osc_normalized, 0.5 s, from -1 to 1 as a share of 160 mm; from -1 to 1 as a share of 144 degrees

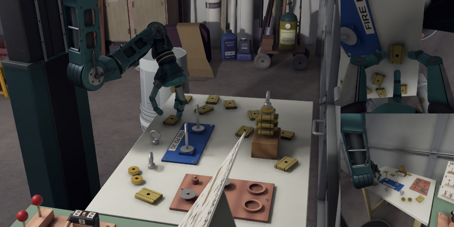R 210 188 41, 0 0 -100, -91 40 0, 56, tips 0 -36 153, 31 18 153, -31 18 152. Base. Camera 904 -974 647, -47 78 -42, 87 50 -5

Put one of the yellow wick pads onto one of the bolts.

[-0.004, 0.004, -0.146, 0.000, 0.001, 0.006, 0.24, 0.000, 0.000, 0.000, 0.000, 0.000, 0.000, 0.000, 0.000, 0.000, 0.000, 0.000, 0.000]
